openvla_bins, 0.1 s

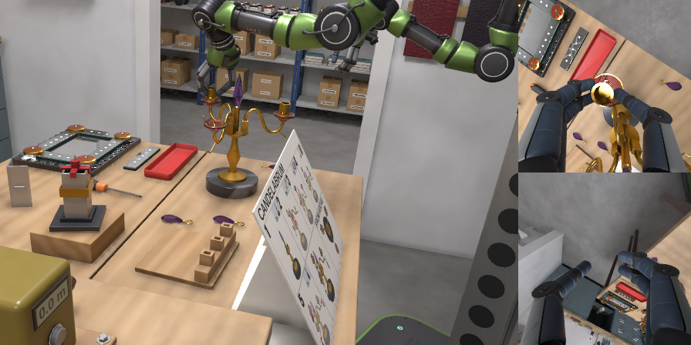R 264 -364 1629, -39 71 58, 25 69 -68, 38, tips 0 -28 146, 12 27 146, -12 27 146. L -134 -234 1392, -34 73 59, 92 13 36, 24, tips 0 21 145, 12 -21 147, -12 -19 146. Base. Camera 602, 9 -91 -39

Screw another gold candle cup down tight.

128 128 128 128 128 128 76 128 128 128 128 128 128 128 128 128 128 128 129 131 91 112 56 128 128 128 128 128 128 128 128 128 128 128 128
